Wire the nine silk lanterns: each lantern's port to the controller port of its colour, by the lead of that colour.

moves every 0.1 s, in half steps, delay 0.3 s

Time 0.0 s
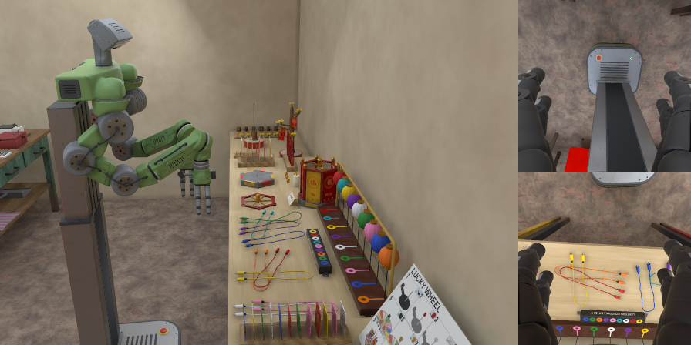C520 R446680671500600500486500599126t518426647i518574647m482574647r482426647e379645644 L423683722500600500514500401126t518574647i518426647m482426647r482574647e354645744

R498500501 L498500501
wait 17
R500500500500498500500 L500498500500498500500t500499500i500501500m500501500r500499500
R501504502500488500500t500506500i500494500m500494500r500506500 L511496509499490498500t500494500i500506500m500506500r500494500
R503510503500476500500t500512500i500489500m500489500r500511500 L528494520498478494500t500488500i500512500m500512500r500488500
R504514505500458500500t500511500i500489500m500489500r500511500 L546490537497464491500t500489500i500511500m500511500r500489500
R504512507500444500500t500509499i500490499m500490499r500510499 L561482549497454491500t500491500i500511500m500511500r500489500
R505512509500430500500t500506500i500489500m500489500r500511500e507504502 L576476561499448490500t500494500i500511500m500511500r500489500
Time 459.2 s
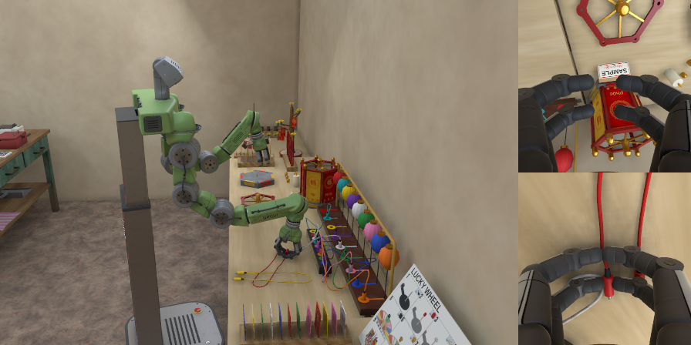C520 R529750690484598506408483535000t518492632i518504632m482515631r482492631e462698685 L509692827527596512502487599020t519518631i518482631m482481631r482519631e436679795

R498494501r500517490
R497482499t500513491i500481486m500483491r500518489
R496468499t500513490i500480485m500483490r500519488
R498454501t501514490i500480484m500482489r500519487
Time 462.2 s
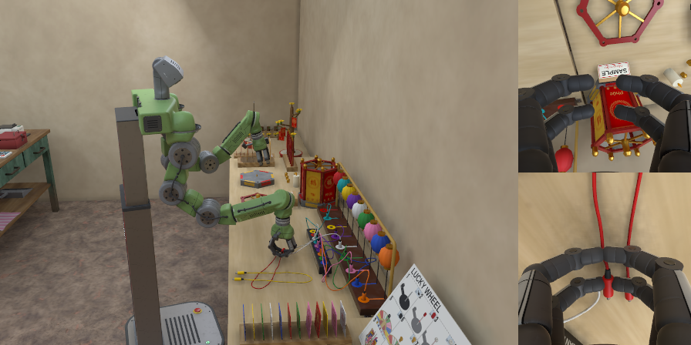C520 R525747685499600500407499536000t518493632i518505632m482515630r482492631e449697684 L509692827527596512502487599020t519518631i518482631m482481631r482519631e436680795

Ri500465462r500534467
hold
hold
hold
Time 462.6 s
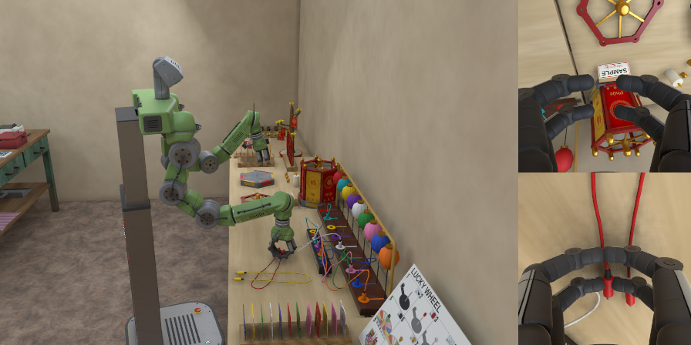C520 R524748685500600500407500536000t518494632i518505632m482514630r482493631e448698684 L509692827527596512502487599020t519518631i518482631m482481631r482519631e436680795

R500506500500498500500
R500514500
R500514500
R499508498
R497504499t500524477
R497504499i500464462
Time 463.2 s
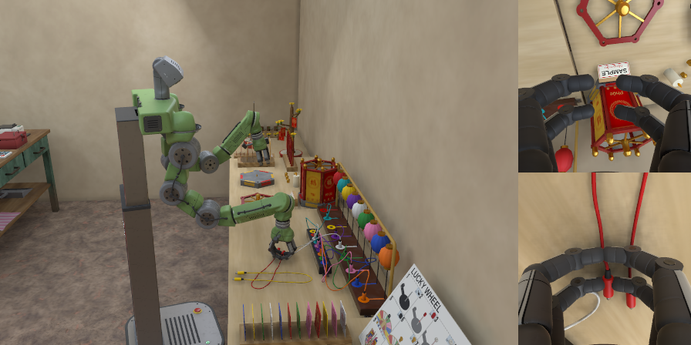C520 R525749685500600500406500535000t518494632i518505632m482514630r482493631e448698684 L509692827527596512502487599020t519518631i518482631m482481631r482519631e436680795

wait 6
R499498498500500500500
hold
hold
hold
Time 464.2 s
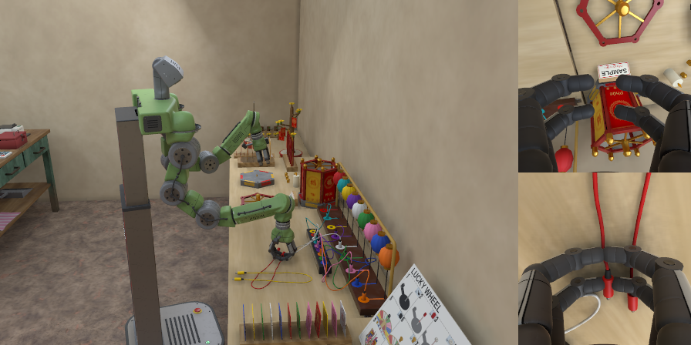C520 R525750685500600500406500535000t518494632i518505632m482515630r482493631e449698684 L509692827527596512502487599020t519518631i518482631m482481631r482519631e436680795

hold
R498498501
hold
hold
hold
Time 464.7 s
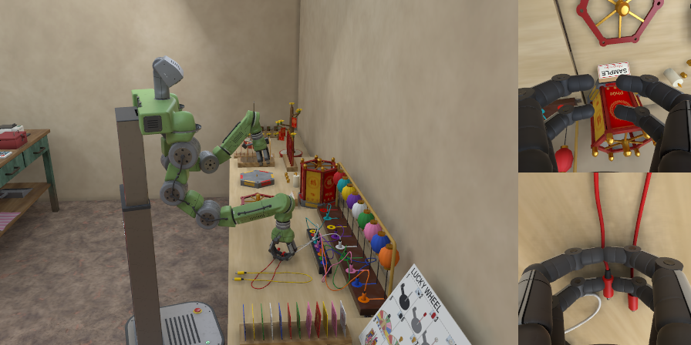C520 R525750685500600499406500535000t518494632i518505632m482514630r482493631e449698684 L509692827527596512502487599020t519518631i518482631m482481631r482519631e436680795

Rt500523479i500466465m500467473r500532470
Rt500513488i500479480m500477484r500521483
Rt500497496i500501494m500494496r500501496
Rt500488500i500513498m500504500r500489500
Rt500487500i500515499m500505500r500488500
Rt500490501m500507501r500489500
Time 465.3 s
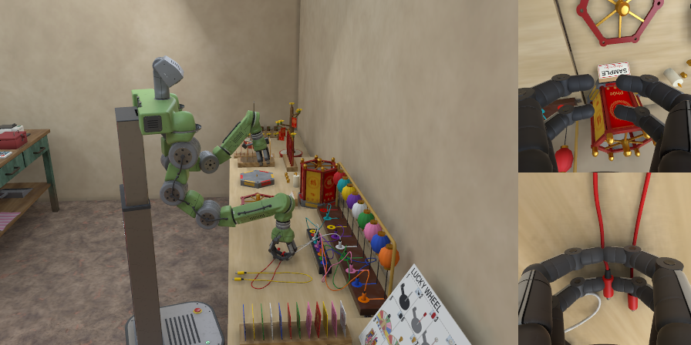C520 R525750685500600500406500535000t518493632i518505632m482514631r482492631e449698684 L509692827527596512502487599020t519518631i518482631m482481631r482519631e436680795

Rt500497500i500505501m500503501r500496500
Rt500501500
R497496499m500499500r500501500
R497488499r500501500
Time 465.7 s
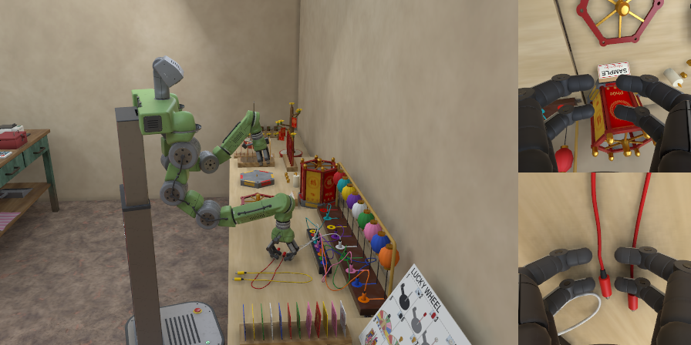C520 R525750685500600500406500535022t518480631i518519630m482519630r482480630e449698684 L509692827527596512502487599020t519518631i518482631m482481631r482519631e436680795

R497474499
R498454501
R498450501
R498470501
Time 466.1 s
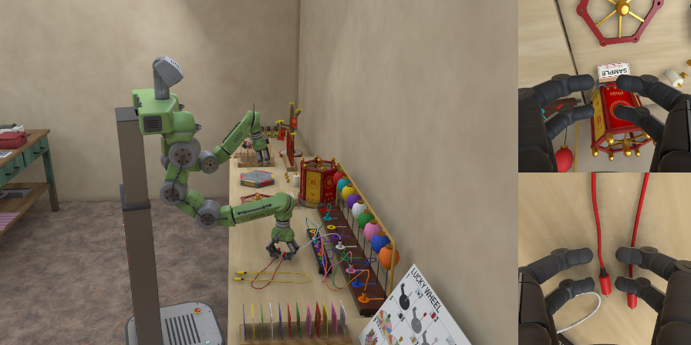C520 R525748684500600500406500535021t518482631i518519631m482519631r482481630e449698684 L509692827527596512502487599020t519518631i518482631m482481631r482519631e436680795

hold
hold
hold
R497498499
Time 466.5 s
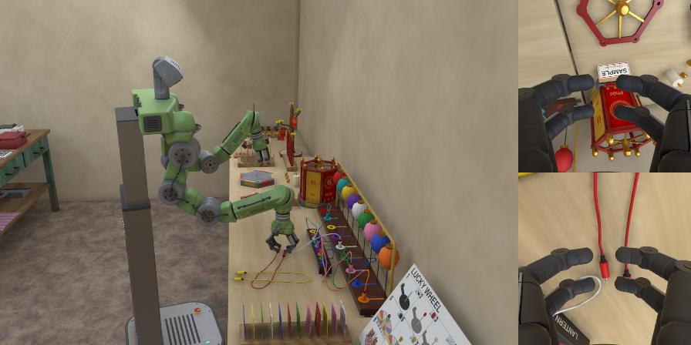C520 R525741685500600500406500535021t518482631i518519631m482519631r482481630e449695684 L509692827527596512502487599020t519518631i518482631m482481631r482519631e436680795

R497500499502496499500
R500506500502490499500
R502516499500486500500
R503522501500484500500
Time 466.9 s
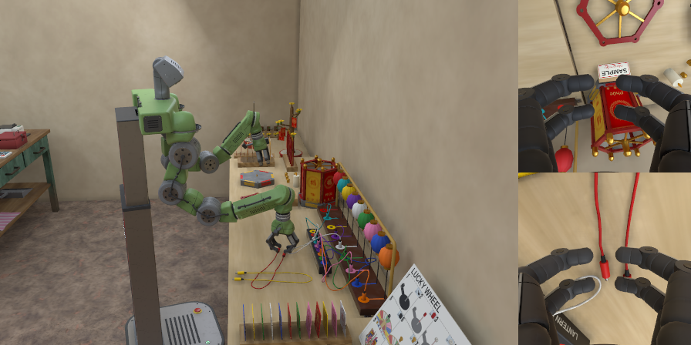C520 R525741685500600500406500535021t518482631i518519631m482519631r482481630e449695684 L509692827527596512502487599020t519518631i518482631m482481631r482519631e436680795

R503528501500488500500
R500532500502494499500
R499530498
R497522499
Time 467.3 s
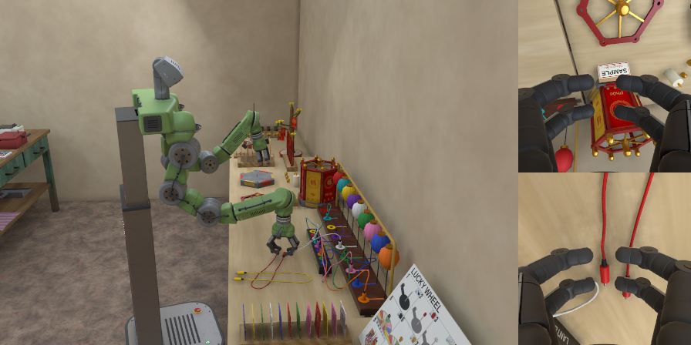C520 R525745685500600500403500525021t518482631i518519631m482519631r482481630e450696684 L509692827527596512502487599020t519518631i518482631m482481631r482519631e436680795

R498514501
hold
hold
hold
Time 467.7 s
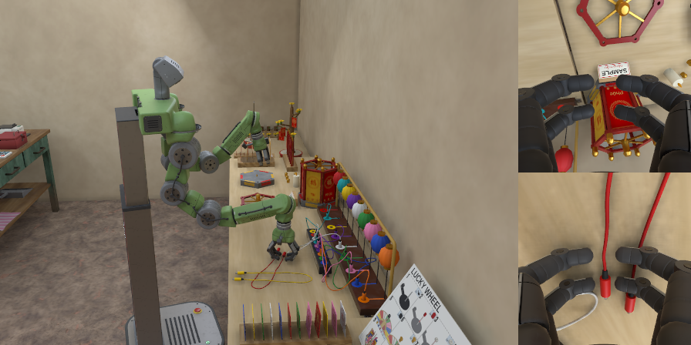C520 R526750685500600501403500524021t518482631i518519631m482519631r482481630e449698684 L509692827527596512502487599020t519518631i518482631m482481631r482519631e436680795

hold
Rt500501500i500498500m500498500r500501500
Rt500504500i500495500m500495500r500505500
hold
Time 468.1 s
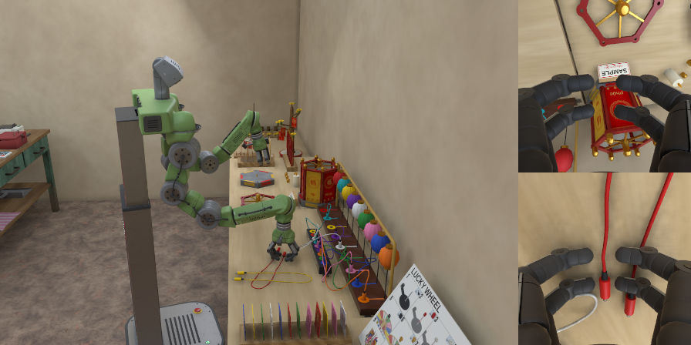C520 R526751685500600501403500524021t518482630i518519630m482518631r482481630e449698684 L509692827527596512502487599020t519518631i518482631m482481631r482519631e436680795

Rt500504500i500495500m500495500r500505500
Rt500503500i500495500m500495500r500505500
Rt500503500i500495500m500495500r500505500
Rt500503500i500495500m500500499r500499500
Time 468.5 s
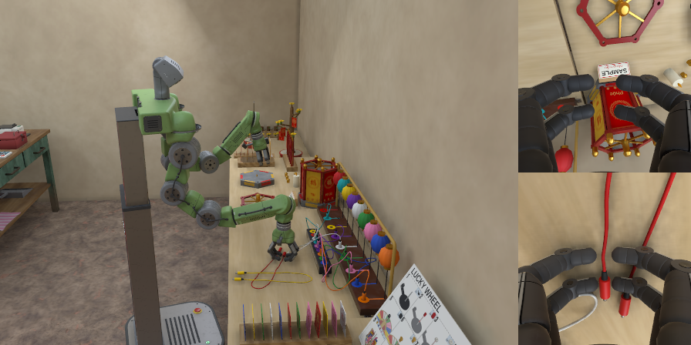C520 R526751685500600501403500524013t518485630i518514630m482515631r482485630e449698684 L509692827527596512502487599020t519518631i518482631m482481631r482519631e436680795

Rt500504500i500495500m500500499
Rt500504500i500495500
Rt500504500i500495500
Rt500504500i500495500
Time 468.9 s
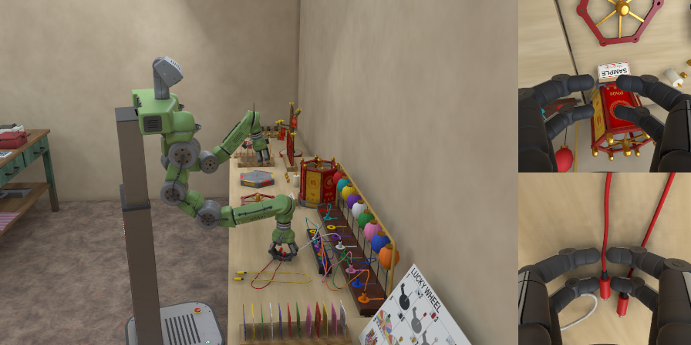C520 R526751685500600501403500524004t518489630i518509630m482513631r482486631e449698684 L509692827527596512502487599020t519518631i518482631m482481631r482519631e436680795

Rt500504500i500495500
Rt500502498i500496497m500497498r500504498
Rt500512491i500481486m500482489r500519489
Rt500520483i500471473m500471478r500529478
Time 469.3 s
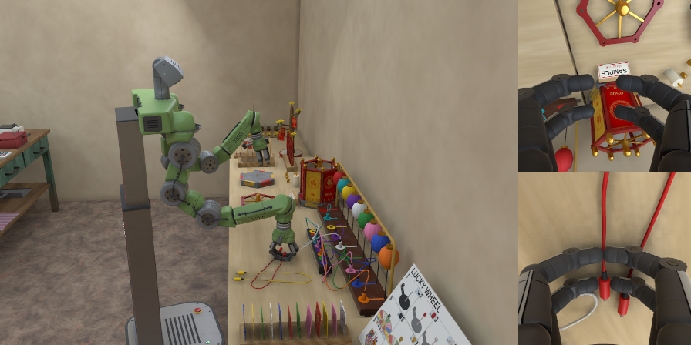C520 R526751685500600501403500524000t518492631i518506631m482513630r482485631e449698684 L509692827527596512502487599020t519518631i518482631m482481631r482519631e436680795

Rt500524479i500467466m500468472r500532472
Ri500467467m500469474r500531473
Rr500531474
hold
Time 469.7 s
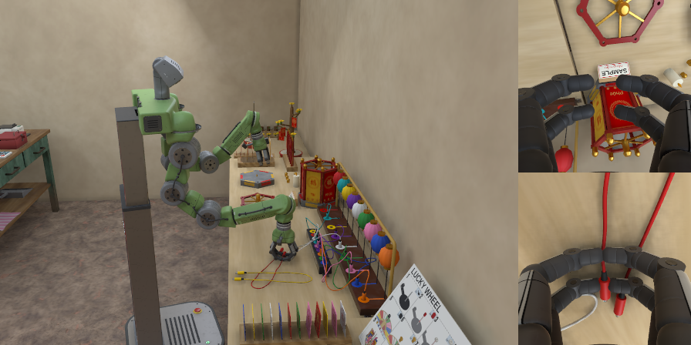C520 R526751685500600501403500524000t518493630i518505631m482510628r482489629e449698684 L509692827527596512502487599020t519518631i518482631m482481631r482519631e436680795

hold
hold
hold
hold
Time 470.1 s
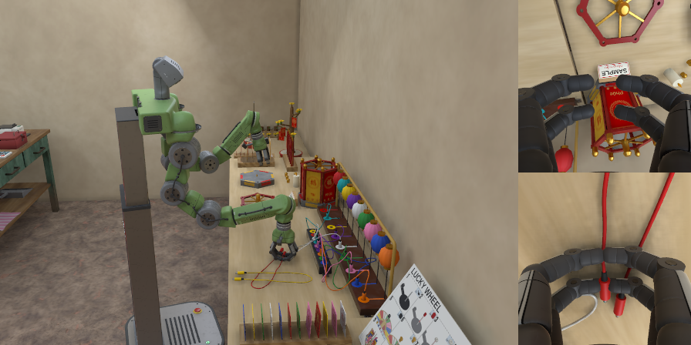C520 R526751685500600501403500524000t518493630i518505630m482510628r482489628e449698684 L509692827527596512502487599020t519518631i518482631m482481631r482519631e436680795

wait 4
R497496499
R497490499
R500476500
R498464501
R498452501
R498444501
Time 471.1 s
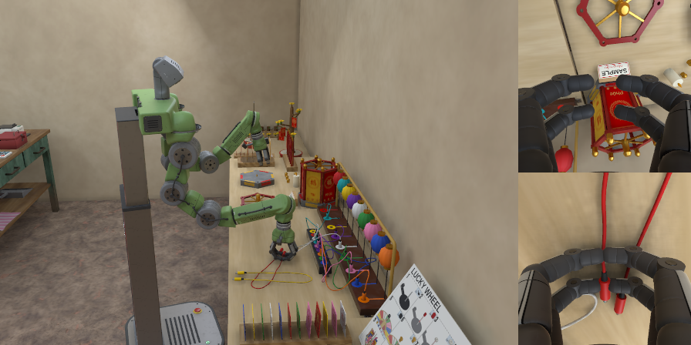C520 R526750685500600501403500524000t518493630i518505631m482510628r482489628e449698684 L509692827527596512502487599020t519518631i518482631m482481631r482519631e436680795

R500458500
R498484501
hold
hold
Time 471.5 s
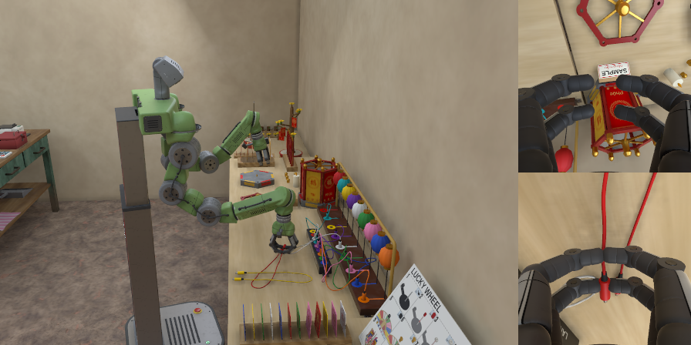C520 R526741685500600501403500524000t518493630i518505631m482510628r482489628e450694684 L509692827527596512502487599020t519518631i518482631m482481631r482519631e436680795

hold
hold
hold
hold
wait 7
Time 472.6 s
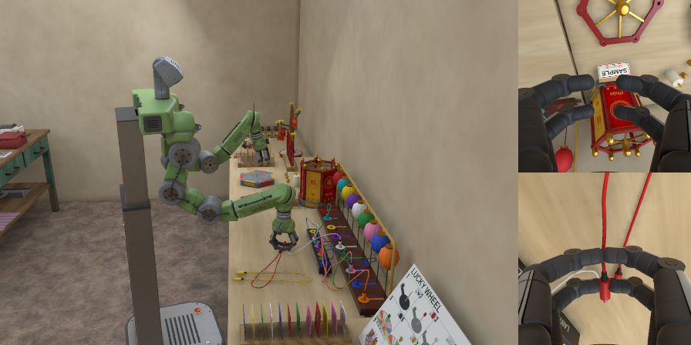C520 R526739685500600501403500524000t518493630i518505631m482510628r482489628e450693684 L509692827527596512502487599020t519518631i518482631m482481631r482519631e436680795

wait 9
R504472499495500498500
R512444498489500493500
R531418498478500486500
R552402497469498477500
R572386501462492469500
R584378505457488462500
